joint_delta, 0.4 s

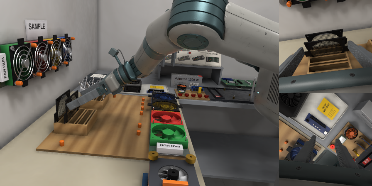R joints 103 76 -80 115 -77 109 -78, 464 -461 176, 0 0 -100, -87 -50 0, 56. L joints 109 17 -121 100 -141 64 -73, 806 51 114, 85 0 -53, 0 -100 0, 128. Torso joints 548. Base. Camera 555 778 385, 4 -95 -30, -100 -7 6

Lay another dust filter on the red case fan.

R499501500501500499500500 L492495495475497482495500 T501 B500500500
